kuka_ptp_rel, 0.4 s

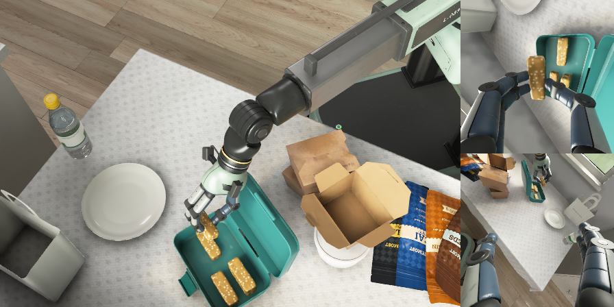R joints 8 100 124 55 -89 -18, 638 -49 323, 23 79 -57, 91 4 42, 126, tips 0 -75 146, 12 74 147, -12 74 147. L joints 20 89 194 -6 -55 -8, 746 451 155, 49 28 -83, -84 -10 -53, 21, tips 0 20 145, 12 -19 146, -12 -17 145. Torso joints 607. Camera 746 887 1134, -8 -50 -86, -96 26 -7

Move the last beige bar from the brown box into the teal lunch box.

L: PTP_REL {A1 -0.15, A2 -0.81, A3 7.6, A4 0.25, A5 -1.72, A6 -1.10}
L: GRIP(6.2)
